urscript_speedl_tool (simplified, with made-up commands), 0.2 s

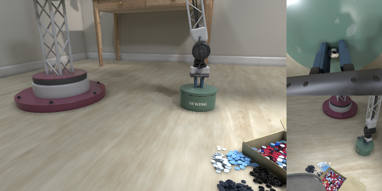R 300 299 1057, 0 100 0, -99 0 13, 20. Camera 419, -1 32 95, 100 2 0

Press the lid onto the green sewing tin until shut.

speedl(in_tool([-0.001, 0.002, 0.046, 0.00, 0.00, 0.00]), a=5)
rq_move(254)
